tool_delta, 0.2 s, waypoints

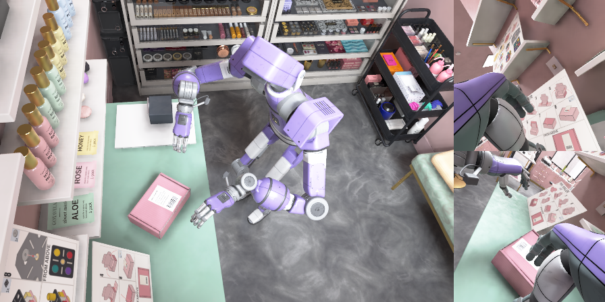R -77 1155 766, -2 99 -12, -16 -12 -98, 60, tips 15 9 124, 21 84 125, 4 85 125, -13 85 122. L -4 1167 445, -57 64 -51, 48 77 43, 50, tips 15 -14 125, 21 -79 125, 4 -79 125, -12 -80 122. Base. Camera 2180, 7 84 54, 100 -8 0

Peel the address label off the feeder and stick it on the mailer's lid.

done
